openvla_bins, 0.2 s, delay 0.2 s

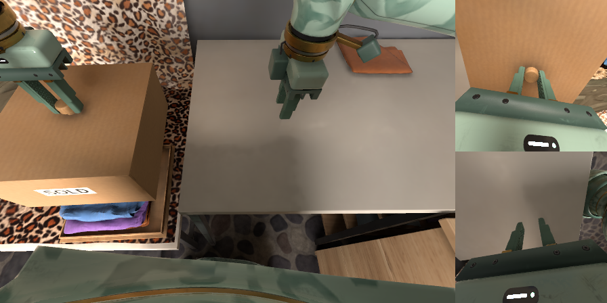R 112 -92 402, -1 49 87, 3 87 -49, 31. L -291 -83 362, 1 50 86, -100 3 -1, 27. Base. Head 5 60. Camera 559, 0 -50 -87

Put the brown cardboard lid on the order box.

128 128 128 128 128 128 71 128 138 128 128 128 128 42 128 128 128 128 128
